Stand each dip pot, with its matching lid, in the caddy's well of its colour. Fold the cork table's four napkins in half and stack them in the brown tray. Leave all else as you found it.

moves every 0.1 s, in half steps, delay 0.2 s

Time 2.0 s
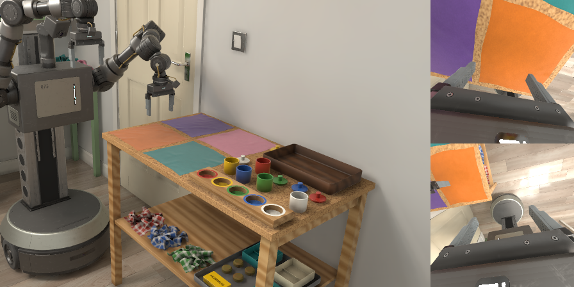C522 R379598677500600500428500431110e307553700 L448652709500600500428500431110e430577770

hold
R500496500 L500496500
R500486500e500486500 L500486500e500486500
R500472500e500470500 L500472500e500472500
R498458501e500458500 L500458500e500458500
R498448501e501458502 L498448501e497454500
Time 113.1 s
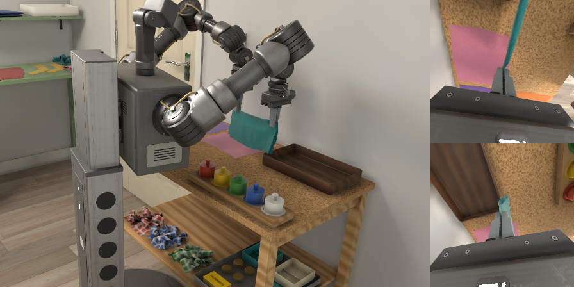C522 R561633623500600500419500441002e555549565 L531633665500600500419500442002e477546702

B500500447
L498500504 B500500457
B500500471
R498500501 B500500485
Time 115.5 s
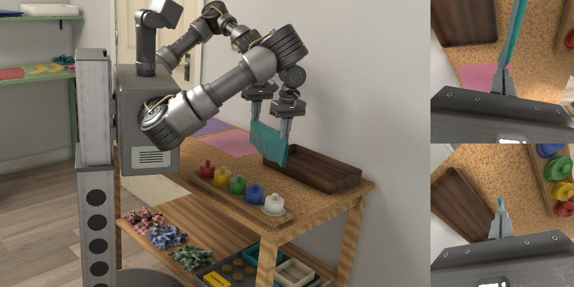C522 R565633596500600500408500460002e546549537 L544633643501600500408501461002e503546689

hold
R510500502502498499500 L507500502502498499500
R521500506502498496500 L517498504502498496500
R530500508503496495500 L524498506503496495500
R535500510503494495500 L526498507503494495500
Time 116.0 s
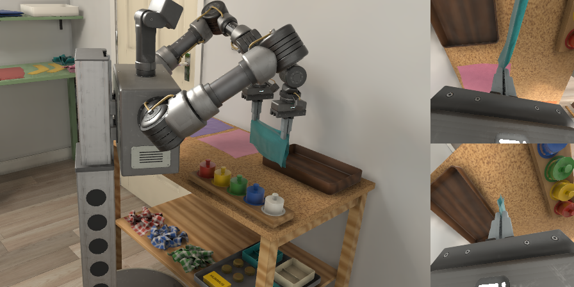C522 R566633596501600501409501459002e546549537 L545633644501600500408501460002e503546689

R541500512505494493500 L530498508505494493500
R547500513504494492500 L536498509506494492500
R554500515505494491500 L542498510506494492500
R558500517507492489500 L545498510507492489500
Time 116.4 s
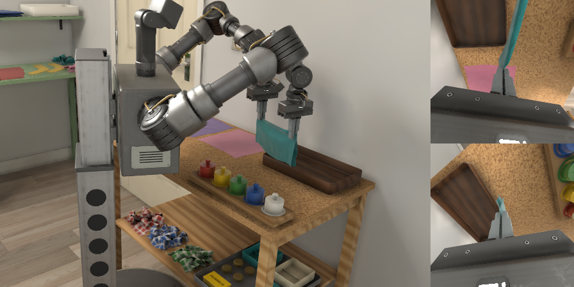C522 R574633598505600504410506456002e547550539 L551632645505600503410506457002e504546687

R563500520508492488500 L549498512507490489500
R568498522508490488500 L551498512508490488500
R570498522507490486500 L556498514508490488500
R572498521507490486500 L556498514508490488500e512502467
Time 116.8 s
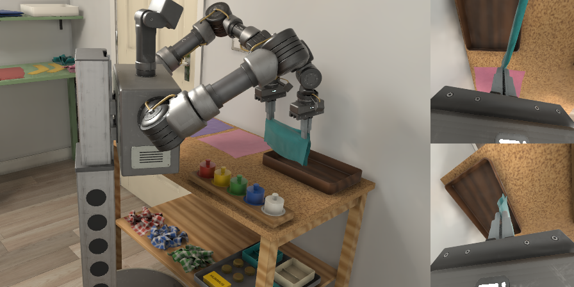C522 R586633602511599509414514452002e548552541 L561632647512599508414514452002e507547682

R572500524507490486500 L556496514508490488500
R572498524508490488500 L554496512510490487500
R570498522508490488500 L554498512508490488500
R570498522510490487500 L556498511507490486500
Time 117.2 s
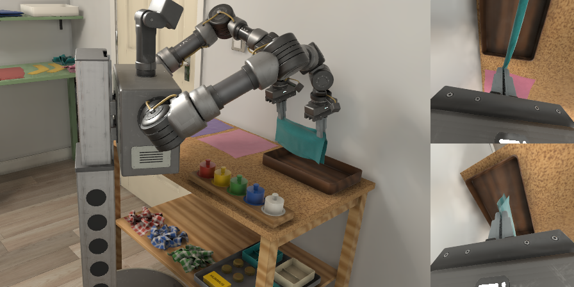C522 R601632607519597514419524446002e549555546 L572632650519597515419524447002e510548676

R568496522507492486500 L554500512507490486500
R565496522507492486500 L551500512508490488500
R558498520507492489500 L545500510507492489500
R551500517507492489500 L540500508507492489500
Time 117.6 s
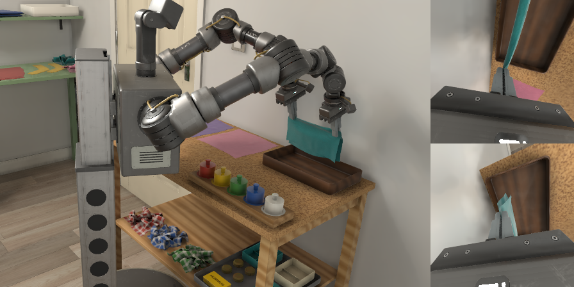C522 R615632611526594521425533443002e551560551 L583632652526594521425533443002e513551670

R543502514507494489500 L532506504506494492500
R536508512506494492500 L524510504506494492500
R526516510503496495500 L519516505
R519522507 L517524504
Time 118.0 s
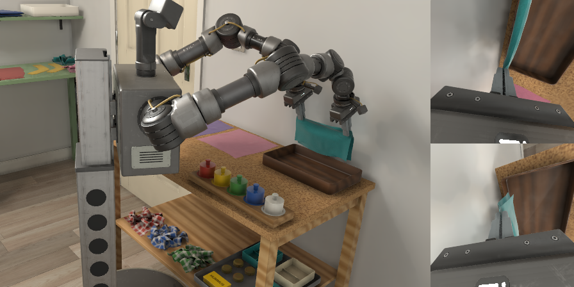C522 R625632614531591527431541440002e552565556 L591632654530591527430540441002e517555664

R511528504 L511530504
R506532501 L505530503
R502532499 L500530500e507512502
R500526500 L500526500e504508502
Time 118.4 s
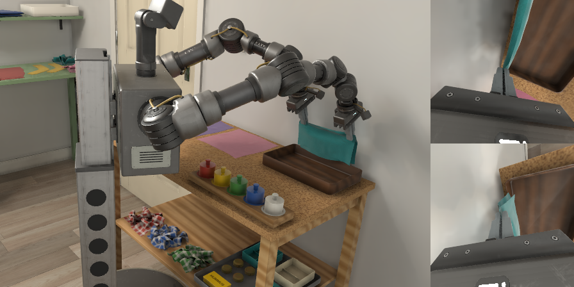C522 R628637616532591528432542440002e554570558 L594637654531591528432542440002e519559663

R498520501 L500522500
R500516500 L498516501
R500510500 L498510501
hold
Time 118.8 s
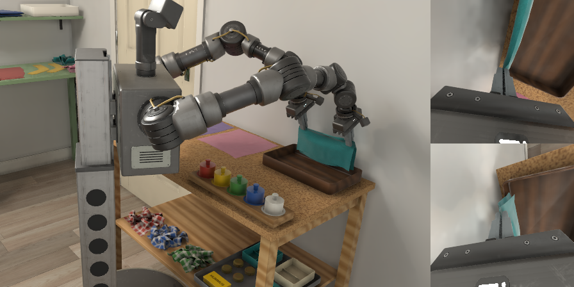C522 R628643616532591528432542440002e555573557 L594643654532591528432542440002e520561663

hold
hold
hold
hold
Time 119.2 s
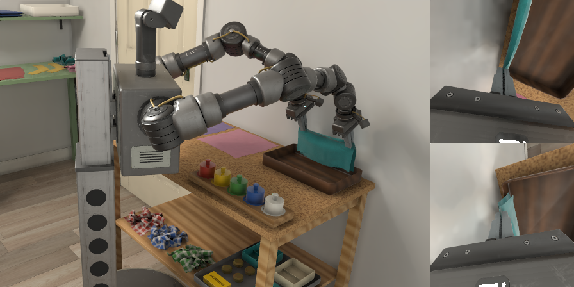C522 R628643616532591528432542440002e556573557 L594643654531591528432542440002e521562663

hold
hold
hold
hold
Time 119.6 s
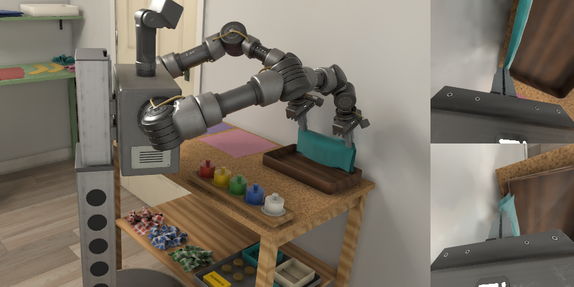C522 R629643616532591528432542440002e556573557 L594643654531591528432542440002e521562663

R500500500
R500506500 L500508500
R500514500 L500514500
R501518502 L500518500
R500518500 L500518500499498498500
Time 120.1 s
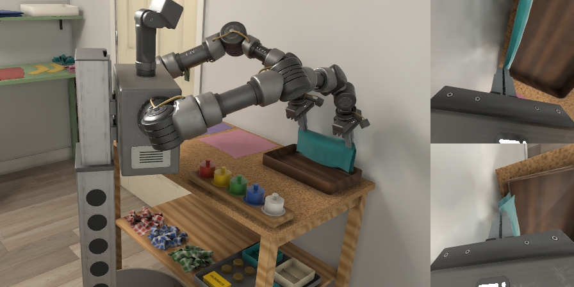C522 R628644616532591528432542440002e556573557 L594644654532591528432542440002e521562663

R495516497 L495518497e507516512
R489514493 L489516493e506516513
R487512487 L485512489e504510507
R484512484 L483512486
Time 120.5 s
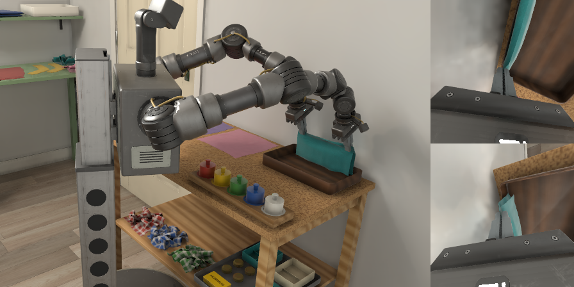C522 R628647616532591528432542440002e556575556 L594648654532591528433542439002e522565665

R482512481 L480512483
R480514483 L480514483
R480518483 L482518484
R480522483 L479522484
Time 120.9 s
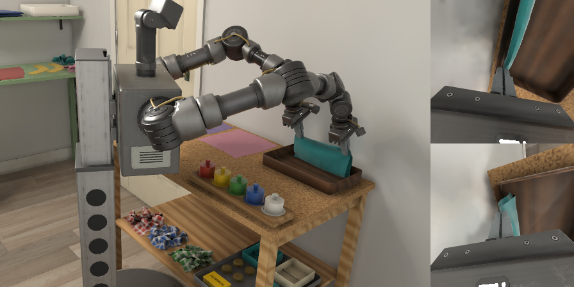C522 R625650613532591528432542440002e557574551 L591650651532591528433542439002e522566666

R480524483 L480524483
R479524481 L479524481
R479524481 L479524481
R479524481 L477524482
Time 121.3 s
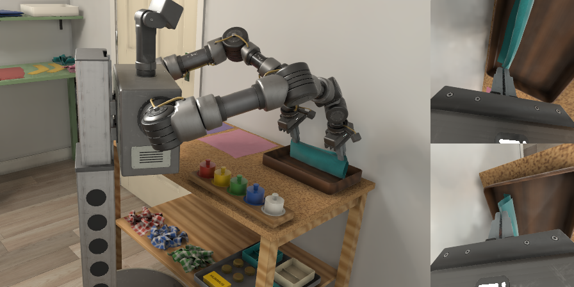C522 R621655609532591528432542440002e559574545 L587655648532591528433542439002e523567666

R479524481 L477526482
R479524481 L479524481
R479524481 L479524481
R479524481 L479524481
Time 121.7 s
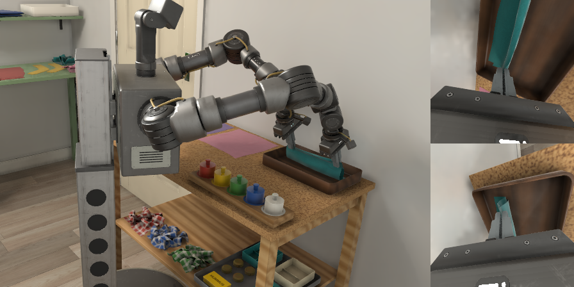C522 R617659606532591528432542440002e559575539 L583660644532591528433542439002e524570665

R479524481 L479524481
R479524481 L477524482
R480524483 L480524483e504506486
R480524483 L480524483
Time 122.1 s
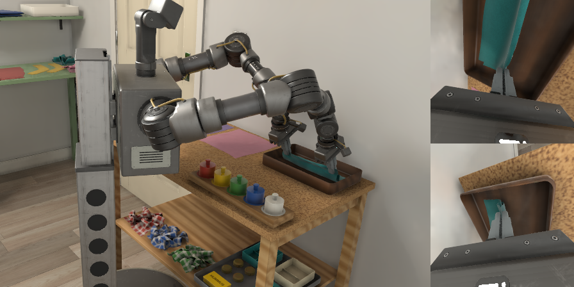C522 R612665602532591528432542440002e560576534 L578665640532591528433542439002e525572664

R483520483 L482520484
R483518486e503514479 L483518486
R488514489e503516479 L487514490
R491512492e504518483 L491510492
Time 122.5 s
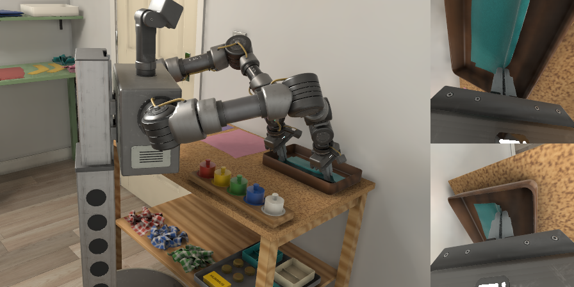C522 R609669598532591528432542440002e561577530 L574669637532591528433542439002e526574661

L495506497
hold
hold
hold
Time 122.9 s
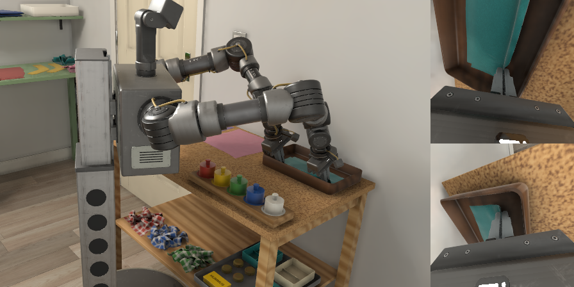C522 R607672597532591528432542440002e562581527 L572672635532591528433542439002e526575660

L500500500
R499500498500500500516 L500500500500500500516
hold
hold
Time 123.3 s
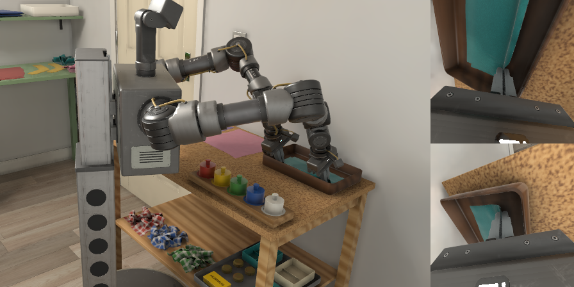C522 R607672597532591528432542440002e562581527 L572672635532591528433542439002e526575660

hold
hold
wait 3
R496486495 L495486497
R491472492 L490472491
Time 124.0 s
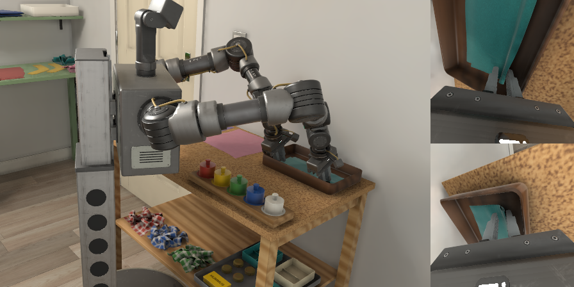C522 R606672596532591528432542440018e562580527 L572672635532591528433542439018e526575660

R487458487 L484460487
R483454486 L483456486
R483452486 L484452487
R483456488 L487456490501500502500e481456490
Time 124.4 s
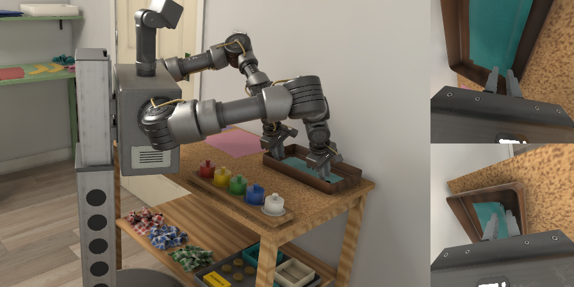C522 R604666595532591528432542440018e560577524 L570666633532591528433542439018e525572660

R481464495498504504500 L489464499498506504500e482460500
R476474502496510508500 L492474509496510508500
R469484510493518514500 L496482524493516514500
R463488518491522518500 L500488534491522518500
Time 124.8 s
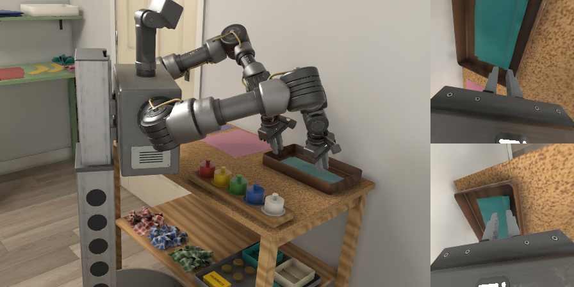C522 R601657592531591527430541441018e558571521 L567658632531591527430541441018e522564659

R458490522490524519500 L500490544490526519500
R457490520488526520500 L500490544490526519500
R454490520489526522500 L500488544489526522500
R455488521489526522500 L500488541489526522500
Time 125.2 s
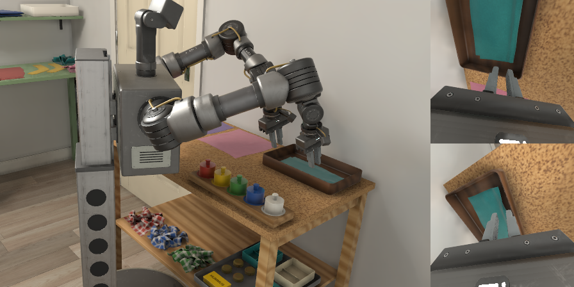C522 R593655596523596517418529451018e557567528 L567655639523596517418528451018e520562670

R455488521488526520500 L499488543490526519500
R455488521490526519500 L499490543490526519500
R460490520491522518500 L499490540491524518500
R467492517493520516500 L500490534493520516500
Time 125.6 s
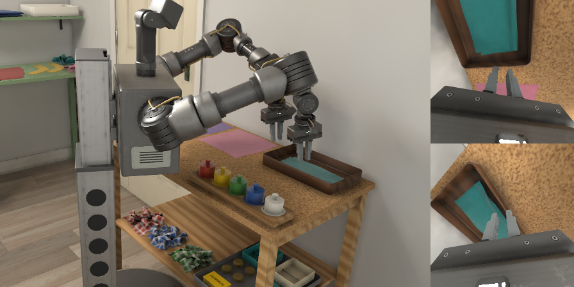C522 R584653600511599506407512466018e555565539 L567653648511599506407513466018e517561681

R475494510495514512500 L499492524495514512500
R482496507496510508500 L498494517496510508500
R490498503
R496498501498502501500 L500498503
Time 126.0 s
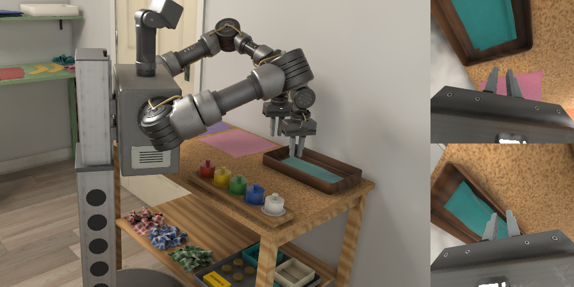C522 R578651603501600501403502478018e554565546 L567651654501600500402501478018e516562685

hold
R500500500
hold
B500500503
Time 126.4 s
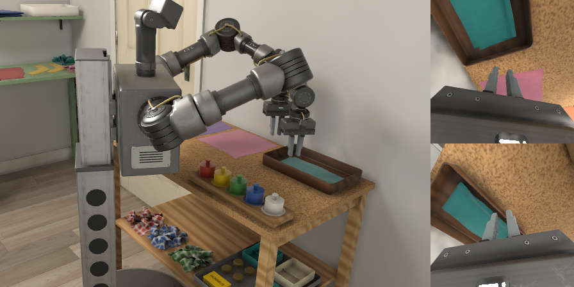C522 R577651604500600500402500479018e554565548 L567651655500600500402500479018e515561685

B500500514
R500500500 B500500529
R498500504 L498500504 B500500543
L498500507 B500500555
R498498504 L497500505 B500500565
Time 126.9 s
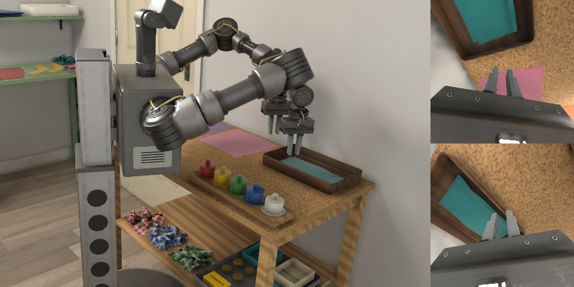C522 R576651609500600501403500475018e556565552 L565651659500600501403500476018e512561688

R500498503 B500500572
B500500574
B500500574
B500500570
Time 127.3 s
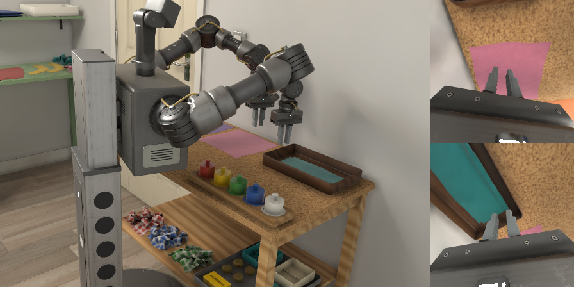C522 R570651635500600500409500458018e560565575 L549651683500600500409500458018e492561701

R499500498 B500500563
B500500551
B500500540
R503500497 B500500526
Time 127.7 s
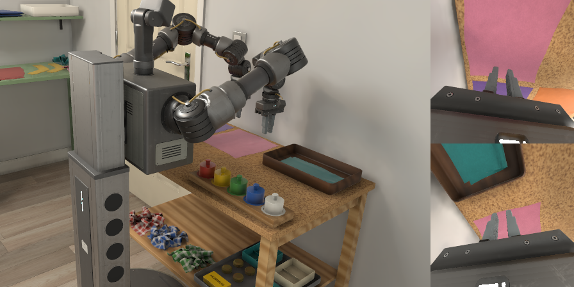C522 R558651662500600500420500441018e560565601 L528651704500600500420500441018e468561710

R503500497 L503500497 B500500512
R503500495 L505500496
R502500496
hold
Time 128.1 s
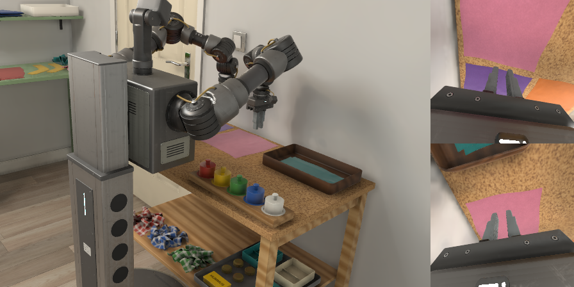C522 R551651671500600500425500434018e559565611 L518651711500600500425500434018e457561712

hold
hold
R500512500500500500537 L501512502500500500537
R500528500 L501528502
